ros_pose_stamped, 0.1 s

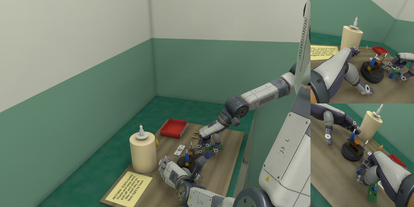R 397 -141 35, -2 17 -99, 95 32 4, 16, tips 15 25 124, 15 69 125, 7 44 71, -10 41 62, -22 39 57. L 456 -2 49, -1 -87 -50, -97 13 -20, 96, tips 15 24 116, 21 -118 116, 5 -119 118, -12 -119 114, -28 -115 94. Base. Camera 181 748 696, 40 -81 -43, -91 -42 -6
right_pose: {position: {x: 0.3972, y: -0.1407, z: 0.0347}, orientation: {x: -0.582, y: -0.809, z: -0.065, w: 0.056}}
right_gripper: {position: 0.0163}
right_thumb: {thumb_x: 0.0151, thumb_y: 0.0251, thumb_z: 0.1241}
right_index: {index_x: 0.0154, index_y: 0.0690, index_z: 0.1254}
right_middle: {middle_x: 0.0067, middle_y: 0.0439, middle_z: 0.0710}
right_ring: {ring_x: -0.0097, ring_y: 0.0411, ring_z: 0.0623}
right_little: {little_x: -0.0216, little_y: 0.0390, little_z: 0.0567}
left_pose: {position: {x: 0.4560, y: -0.0021, z: 0.0489}, orientation: {x: 0.534, y: -0.682, z: 0.390, w: 0.313}}
left_gripper: {position: 0.0960}
left_thumb: {thumb_x: 0.0147, thumb_y: 0.0237, thumb_z: 0.1160}
left_index: {index_x: 0.0207, index_y: -0.1181, index_z: 0.1164}
left_middle: {middle_x: 0.0045, middle_y: -0.1190, middle_z: 0.1179}
left_ring: {ring_x: -0.0124, ring_y: -0.1189, ring_z: 0.1145}
left_little: {little_x: -0.0284, little_y: -0.1154, little_z: 0.0939}
base: {forward: 0.0000, left: 0.0000, turn_left: 0.000}

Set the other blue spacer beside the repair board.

right_pose: {position: {x: 0.3979, y: -0.1398, z: 0.0595}, orientation: {x: -0.582, y: -0.809, z: -0.065, w: 0.056}}
right_gripper: {position: 0.0186}
right_thumb: {thumb_x: 0.0151, thumb_y: 0.0233, thumb_z: 0.1241}
right_index: {index_x: 0.0155, index_y: 0.0706, index_z: 0.1254}
right_middle: {middle_x: 0.0066, middle_y: 0.0441, middle_z: 0.0727}
right_ring: {ring_x: -0.0101, ring_y: 0.0417, ring_z: 0.0641}
right_little: {little_x: -0.0206, little_y: 0.0394, little_z: 0.0595}
left_pose: {position: {x: 0.4560, y: -0.0022, z: 0.0487}, orientation: {x: 0.534, y: -0.682, z: 0.390, w: 0.313}}
left_thumb: {thumb_x: 0.0147, thumb_y: 0.0239, thumb_z: 0.1159}
left_index: {index_x: 0.0206, index_y: -0.1182, index_z: 0.1163}
left_ring: {ring_x: -0.0122, ring_y: -0.1190, ring_z: 0.1137}
left_little: {little_x: -0.0283, little_y: -0.1155, little_z: 0.0939}
base: {forward: 0.0000, left: -0.0001, turn_left: 0.000}
